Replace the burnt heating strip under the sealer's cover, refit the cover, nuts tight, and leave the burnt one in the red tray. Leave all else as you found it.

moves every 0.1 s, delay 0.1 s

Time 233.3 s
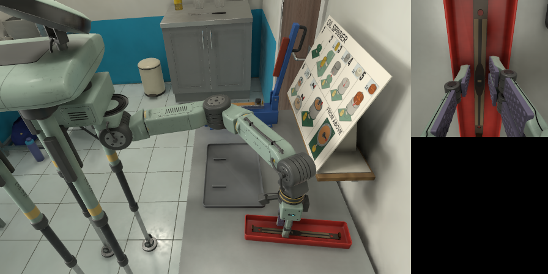C539 R546684368500600499515501599027e502631447

R483458509498500495537e493475523
R473458514496500493500e491477535
R469460518495500492500e488479541
R468461517495500491500
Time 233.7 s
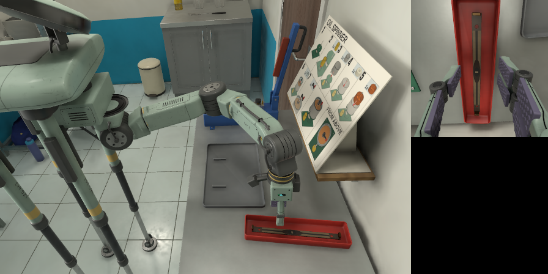C539 R538664373509599495514504599062e498619461

R468461517495500491500
R468461517496500492500
R470463516496500492500e483482528
R473468514496500493500e484484524
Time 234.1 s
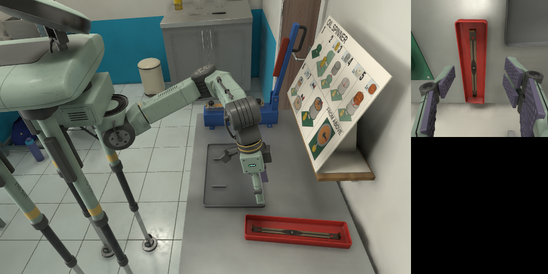C539 R526650380521597488515509598070e493614472

R480476511497500495500e488489517
R487484507498500497500e492493510
R494492503
hold
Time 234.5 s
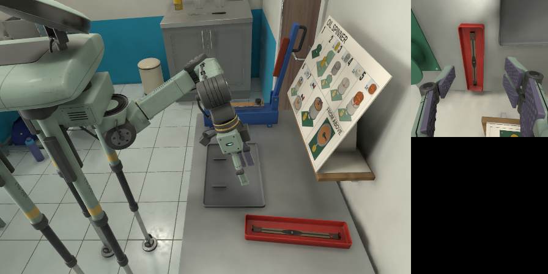C539 R517638385529594484516512598070e488608480

hold
hold
hold
hold
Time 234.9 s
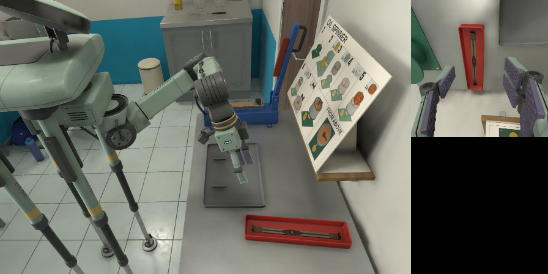C539 R517638385529594484516512598070e488608480

hold
hold
hold
hold
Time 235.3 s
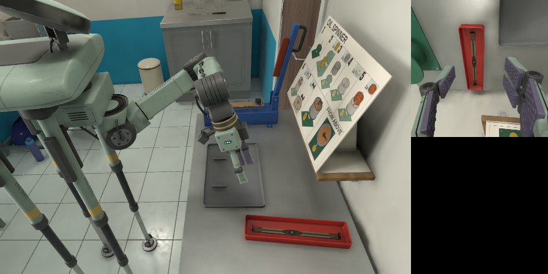C539 R517638385529594484516512598070e488608480

hold
hold
hold
hold
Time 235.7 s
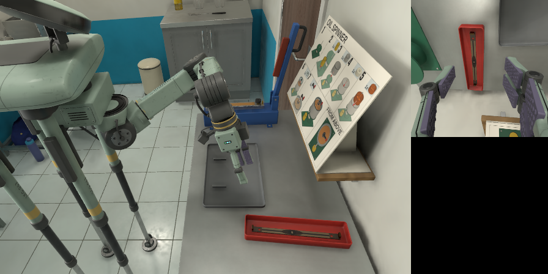C539 R517638385529594484516512598070e488608480

done
